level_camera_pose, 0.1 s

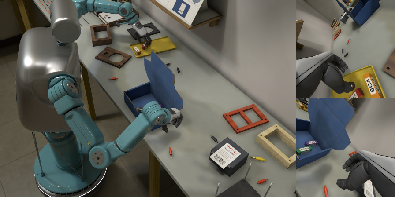R 91 1038 853, 4 100 4, 73 -6 68, 35, tips 16 22 124, 21 72 125, 4 71 125. L -35 1105 1567, 16 98 14, -74 2 68, 44, tips 15 -17 124, 21 -76 125, 4 -76 125. Base. Camera 1969, 0 71 70, 100 1 0
R523759463504600504573494568035t500500500i500500500m500500500 L491776642516598514426502568044t500500500i500500500m500500500 B500500500

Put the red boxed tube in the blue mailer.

Rt500499500 L493780653514598516424501565045m500500499
